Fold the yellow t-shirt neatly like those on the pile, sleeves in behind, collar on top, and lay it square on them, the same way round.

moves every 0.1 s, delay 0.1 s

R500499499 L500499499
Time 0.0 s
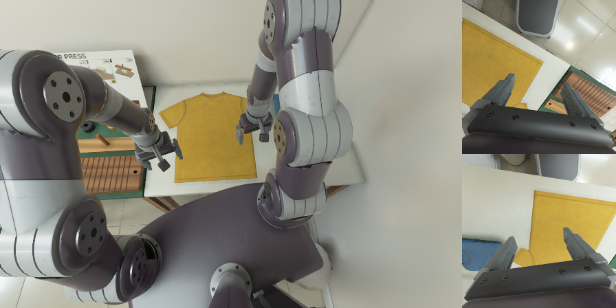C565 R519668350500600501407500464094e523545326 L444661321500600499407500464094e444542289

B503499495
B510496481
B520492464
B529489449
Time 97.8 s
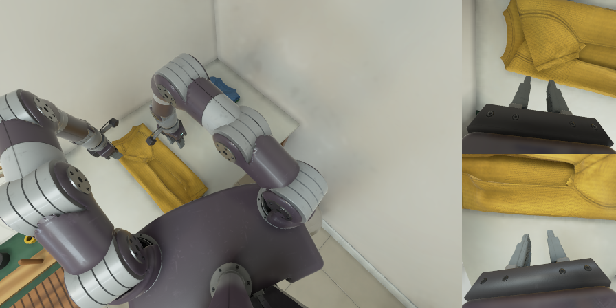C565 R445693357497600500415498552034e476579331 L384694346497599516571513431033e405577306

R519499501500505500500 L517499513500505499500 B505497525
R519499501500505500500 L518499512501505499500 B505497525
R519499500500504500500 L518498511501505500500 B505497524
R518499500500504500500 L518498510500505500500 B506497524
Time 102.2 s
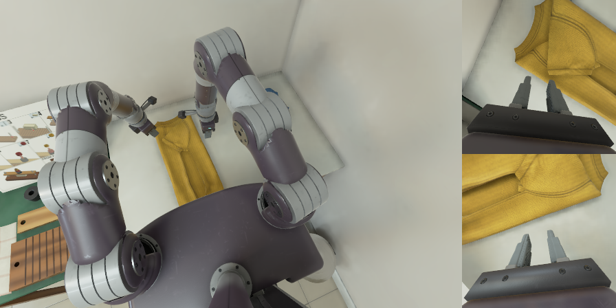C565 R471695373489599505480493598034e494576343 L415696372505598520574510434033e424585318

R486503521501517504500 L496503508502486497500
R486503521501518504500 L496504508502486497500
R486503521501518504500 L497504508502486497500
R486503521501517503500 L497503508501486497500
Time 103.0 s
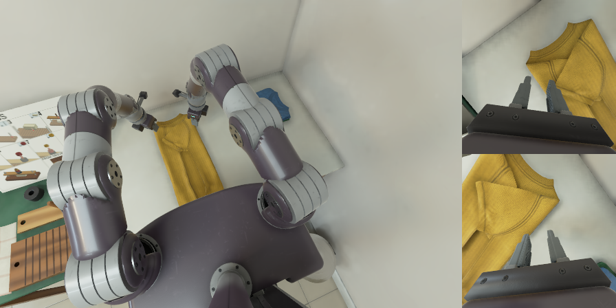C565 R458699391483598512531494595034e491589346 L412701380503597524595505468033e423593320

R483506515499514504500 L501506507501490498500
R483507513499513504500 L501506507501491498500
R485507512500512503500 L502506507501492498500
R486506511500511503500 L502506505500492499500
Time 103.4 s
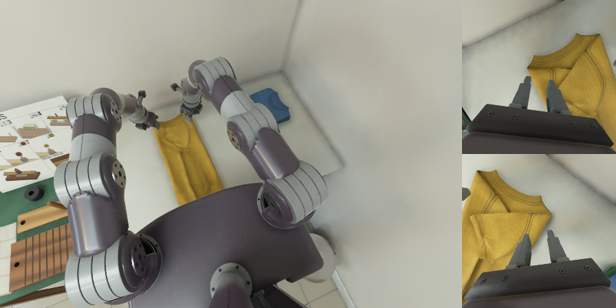C565 R451702398481597514550497587034e489598347 L413704383503597525598502481033e423598321

R487505510500509503500 L502505504500493499500
R490505508500508502500 L502503504501494499500
R492504506500507502500 L502503503501495499500
R494502504500505501500 L502502503501497499500
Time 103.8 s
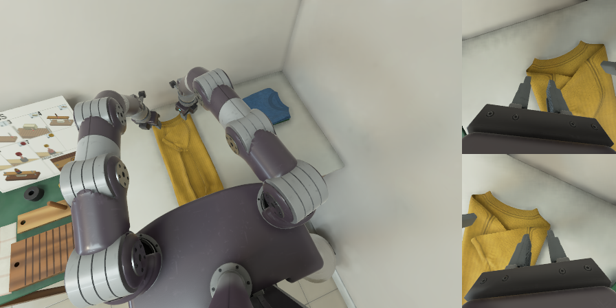C565 R446705402480597515560500580034e488606347 L413706385502597526600500491033e424601322

R496501502
L501500499500499500500
R500498499501500501500
hold
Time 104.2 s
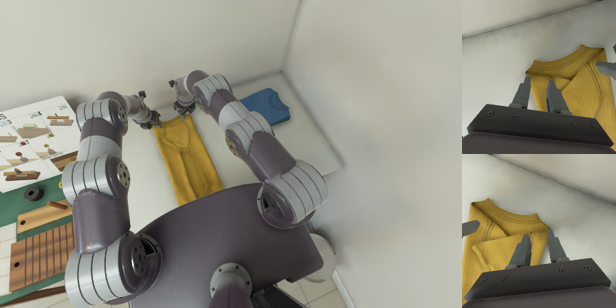C565 R445705403480597516562500578034e488608346 L414707386502597526600500492033e424602322

hold
R501499499
hold
L500499498
L499499498
hold
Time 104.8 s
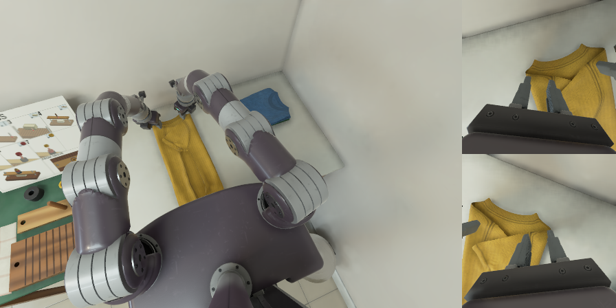C565 R445705403480597516562500578034e488608347 L413707386502597526600500492033e424602322

hold
hold
R501501498 L501501499
R501504497 L501504500
R500507497 L501506501
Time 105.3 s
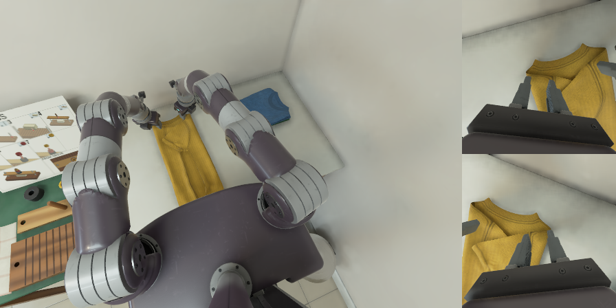C565 R445706402480597516562500578034e488608347 L413708386502597526600500492033e424603322

R500508497 L501507501500501500500
R500507496 L501507500
R500505496500501500500 L500505501
R501502498
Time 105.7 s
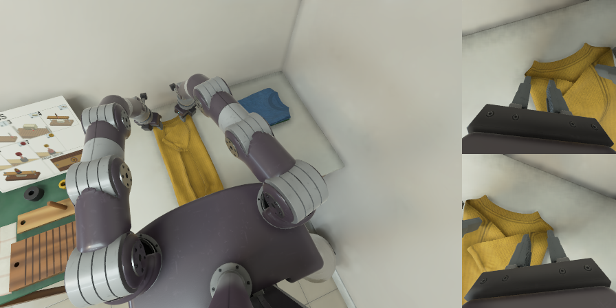C565 R445709401480597516563500578034e487611346 L413711386503597525600500491033e424607322

hold
R501499499 L501499499
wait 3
R501499498
hold
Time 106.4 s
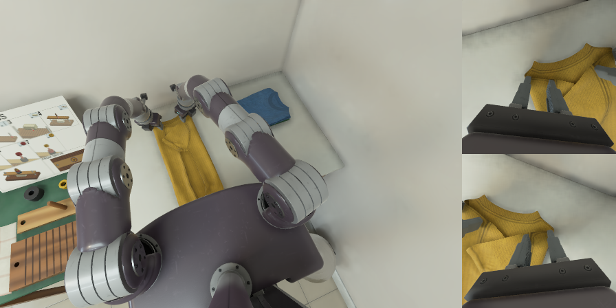C565 R445710401480597516563500578034e487612346 L413711387502597526600500492033e424607322

hold
hold
R500499499 L501500499
R500501499 L501501499
R500502499 L500502499
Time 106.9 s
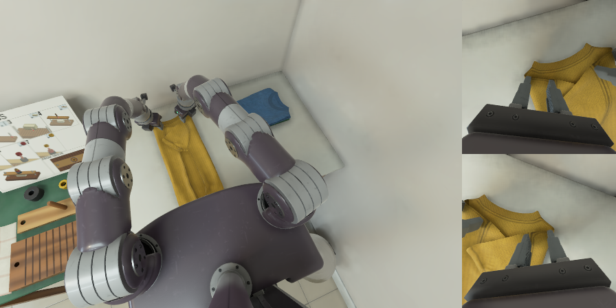C565 R445710401480597516563500578034e487612346 L414712387502597526600500492033e424608322

R500502499 L500502500
R500502499 L501501500
R500502500 L501501500
R500502500 L500502500
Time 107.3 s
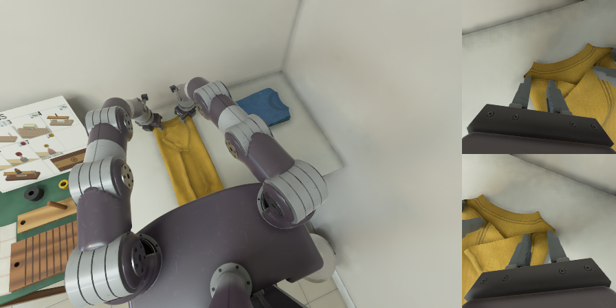C565 R444712402480597516563500578034e487614346 L414713387502597526600500492033e424610322

R501502499 L500502499
R500502499 L501502499
R500502499 L501502500
R500502499
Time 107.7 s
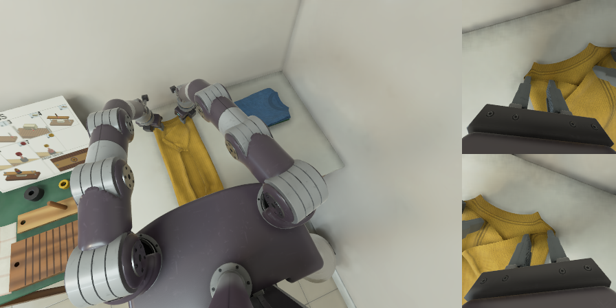C565 R444713402480597516563500578034e487616346 L414714387502597526600500492033e424611323

L500502500
R501502499
R501503499
hold
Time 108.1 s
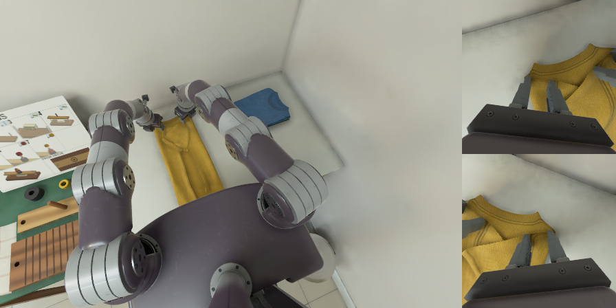C565 R444713402480597517563500578034e487617346 L413715388502597526600500492033e424612323

hold
L501502499
R500503499500500500495 L501502499500500500496
R500503498 L502502499
R499503497500500500495 L502503499500500500494
R499502496 L503503499
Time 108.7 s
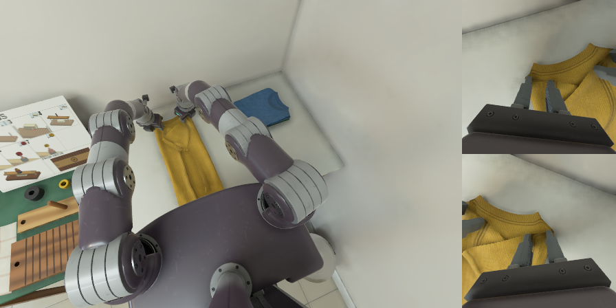C565 R444713402480597517563500578025e487617346 L414715388502597526600500492024e425612323

R500503496499500500496 L503502498500500500496
R500503497 L503503498
R500503497500500500495 L503503498500500500495
R499503496 L503503498
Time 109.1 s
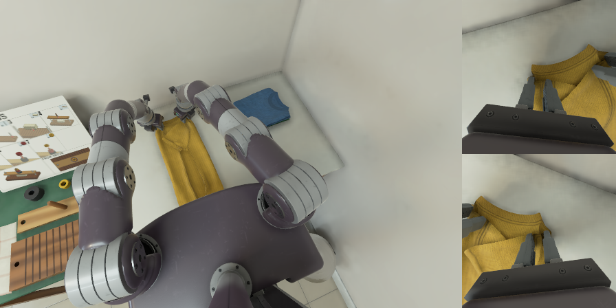C565 R443713402480597517563499578016e486617346 L415715388502596526600500492016e425612323

R499503496500500500495 L503503498500500500496
R499503496 L503503498
R500503496499500500494 L503503498499500500494
R500503496499500500494 L504503498499500499494
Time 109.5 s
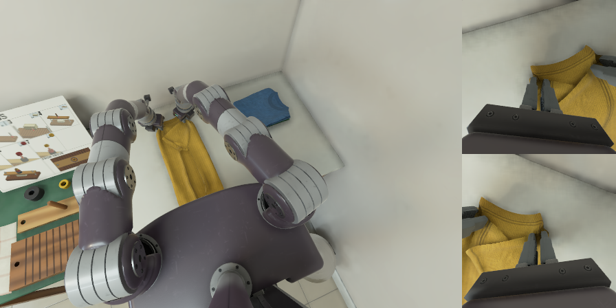C565 R442713401480597517563499578004e486617345 L415715388502596526600501492006e426612323

R500503497
R500504497 L502503497500500500500
hold
R501503497 L501503498500500500490
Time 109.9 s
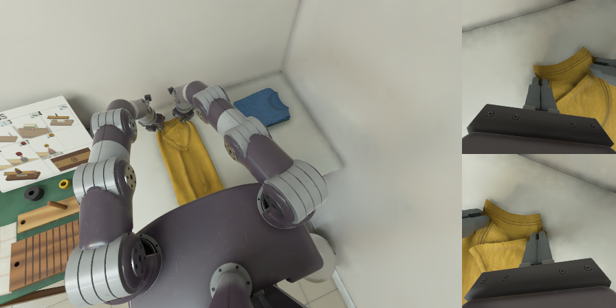C565 R442713401480597517563499578004e486617345 L416715388502596526600501492006e426611323

hold
L501503498
hold
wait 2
R501503497499499501500 L501502498499501499500
